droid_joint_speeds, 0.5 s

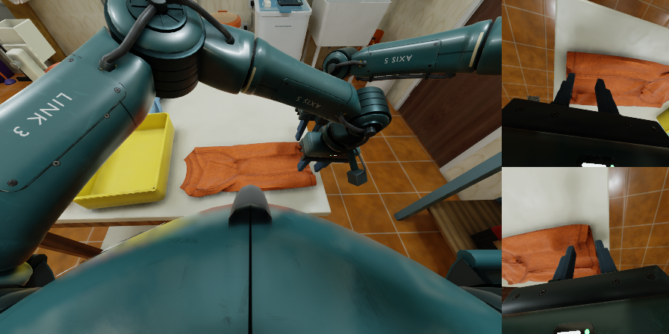R joints 105 32 -125 85 -63 62 35, 504 -167 942, -8 15 -99, 9 -98 -16, 35. L joints 102 -22 -112 74 -81 77 -85, 383 -154 954, 17 15 -97, -4 99 14, 36. Torso joints 437. Base. Head 0 55. Camera 101 0 1354, 57 0 -82, 0 -100 0

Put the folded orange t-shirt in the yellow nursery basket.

[-0.10, 0.03, 0.04, 0.03, -0.15, -0.08, 0.17, 0.68, -0.42, -0.02, 0.21, -0.18, -0.45, 0.24, -0.03, 0.67, 0.004, 0.000, 0.000, 0.000, 0.00, 0.00]
